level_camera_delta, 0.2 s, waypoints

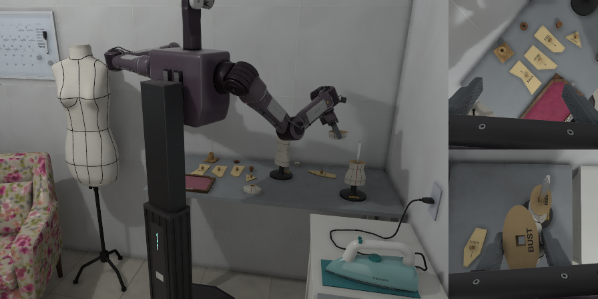R 535 521 1659, 49 87 -3, -8 0 -100, 49. L -146 424 1932, 34 92 16, 40 1 -91, 110. Base. Camera 816, 0 34 94, 100 0 0

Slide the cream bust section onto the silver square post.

R518483488499511500497 L500500500500500500500 B500500500
